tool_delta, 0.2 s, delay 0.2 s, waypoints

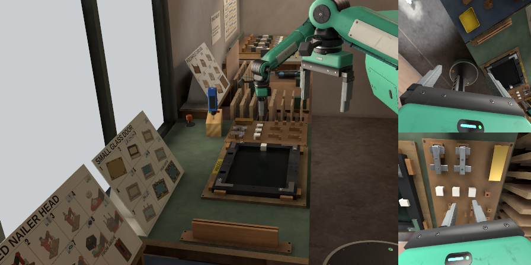R 249 721 1829, 0 100 -1, 3 1 100, 38. L 281 354 950, 1 100 0, -56 0 83, 110. Base. Camera 821, -2 41 91, 100 6 0

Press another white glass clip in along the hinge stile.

R500521510500500518500 L500500500500500500500 B500500500
